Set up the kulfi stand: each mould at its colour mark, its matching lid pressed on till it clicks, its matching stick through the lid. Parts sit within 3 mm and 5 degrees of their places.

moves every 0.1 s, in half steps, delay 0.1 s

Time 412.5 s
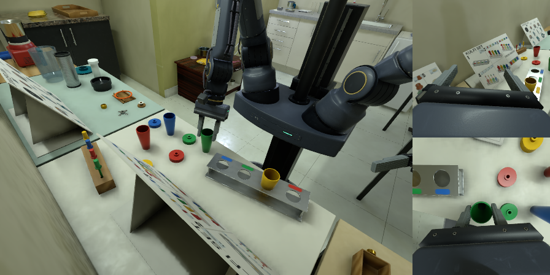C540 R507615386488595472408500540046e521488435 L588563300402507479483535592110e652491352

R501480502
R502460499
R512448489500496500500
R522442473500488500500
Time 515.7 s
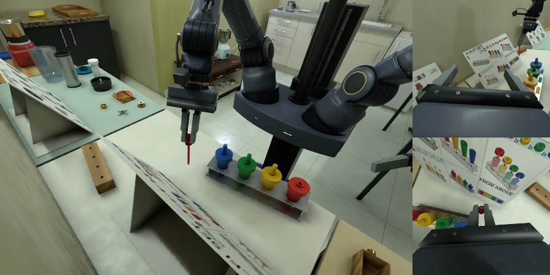C540 R496582342492592462402499518012e508496436 L588563300402507479483535592110e652491352

R609490478499474498500e513498480
R607488479500474500500e513500478
R606488478500476500500
R610490477500476500500
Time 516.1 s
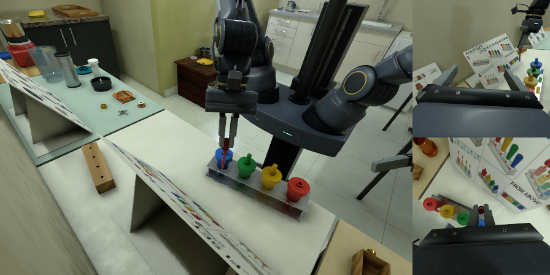C540 R523579336501592461400500497012e513495431 L588563300402507479483535592110e652491352

R610492480502478499500
R610494482500478497500
R606496485499480498500
R608498486497482500500
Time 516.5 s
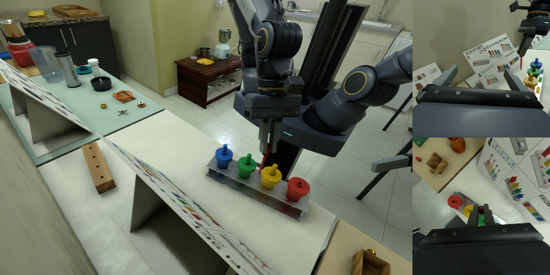C540 R543579333507592462402500483012e517495425 L588563300402507479483535592110e652491352

R606502491500486500500
R594504495500488500500
R573506497
R550504500
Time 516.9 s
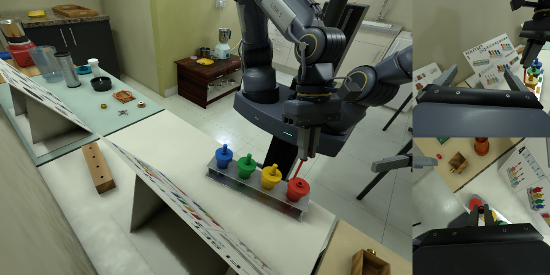C540 R567580330511592463404500472012e528495417 L588563300402507479483535592110e652491352

R522502503
hold
R500498503
hold
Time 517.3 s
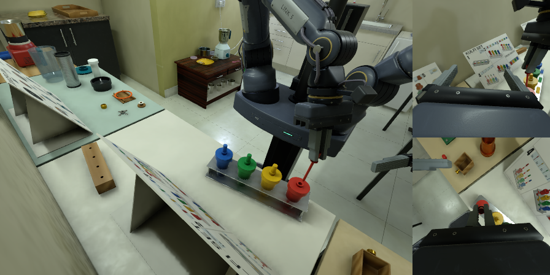C540 R570580330511592463404500472012e529495416 L588563300402507479483535592110e652491352

R500500503
R501510504503498500500
R499524506504500502500
R500530503
R500532503501500502500
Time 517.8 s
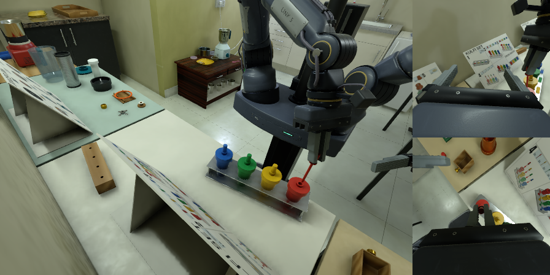C540 R570583330511593464404500472012e529496414 L588563300402507479483535592110e652491352

R501542504
R501556504
R500558503
R500554503
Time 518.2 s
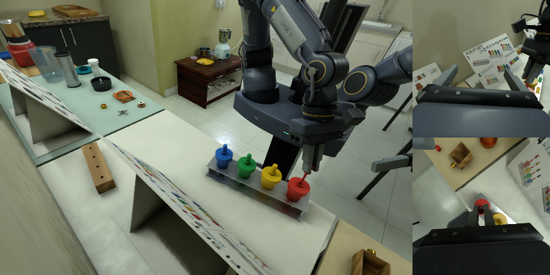C540 R570594330510593465404500472012e531499409 L588563300402507479483535592110e652491352

R500542503
R500530503e498514484
R500514503
hold
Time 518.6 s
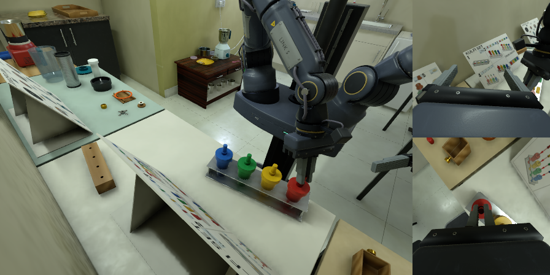C540 R570603330510593465404500472012e531502406 L588563300402507479483535592110e652491352

hold
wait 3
R498500504
hold
hold
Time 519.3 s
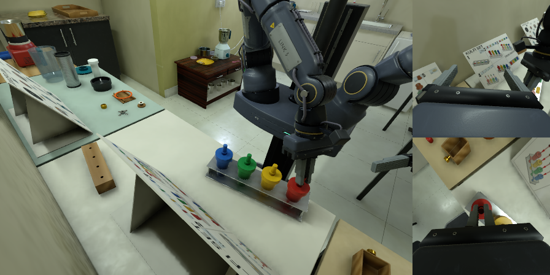C540 R569603331510593465404500472012e531502406 L588563300402507479483535592110e652491352

hold
R500500503500500500512
hold
hold
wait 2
